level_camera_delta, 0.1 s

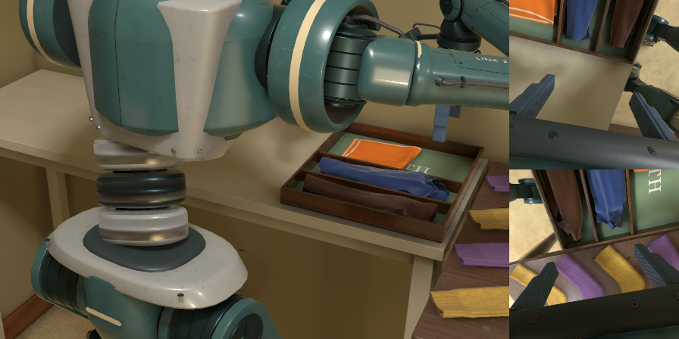R 334 534 1199, 0 100 0, 43 0 90, 103. L 80 535 1324, 1 100 -1, -43 0 -90, 100. Base. Camera 719, 0 46 89, 100 -1 0

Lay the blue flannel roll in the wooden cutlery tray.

R493487489501500503500 L485487493499500498505 B500500500
